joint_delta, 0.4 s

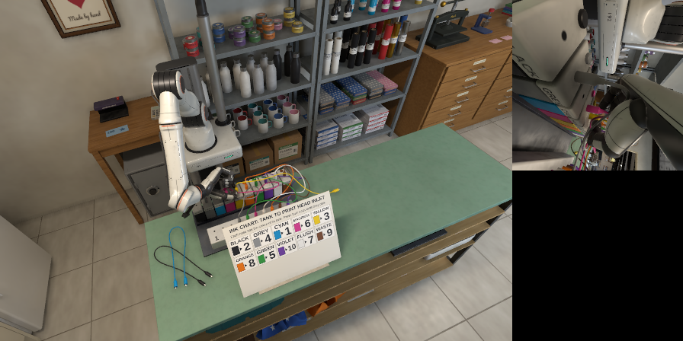R joints 19 32 114 1 112 97, 436 74 980, 19 82 -53, -97 23 1, 6, tips 24 48 155, 25 86 156, 9 63 98, -14 58 88, -30 56 81. Torso joints 584. Base. Camera 1250 -81 1960, -66 20 -73, 36 93 -7

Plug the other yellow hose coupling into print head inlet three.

R519458499453564480512t500491499i499508501m500498509r500500504l499500502 B500500500
